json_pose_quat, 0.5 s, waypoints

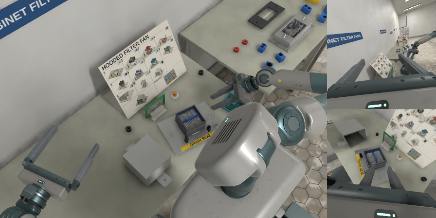R 376 -434 139, 51 49 -70, 69 -72 0, 45. L 479 152 478, 37 -93 -7, -93 -36 -9, 128. Camera 16 247 1273, 37 -37 -85, -72 -70 -1
{"right": {"position": [0.376, -0.434, 0.139], "rotation": [0.146, -0.856, -0.344, -0.357], "gripper": 0.045}, "left": {"position": [0.479, 0.152, 0.478], "rotation": [0.356, 0.585, -0.439, 0.581], "gripper": 0.128}}

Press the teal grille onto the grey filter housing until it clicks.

{"right": {"position": [0.318, -0.533, 0.089], "rotation": [0.004, -0.923, -0.005, -0.384]}, "left": {"position": [0.478, 0.153, 0.478], "rotation": [0.356, 0.585, -0.439, 0.582]}}
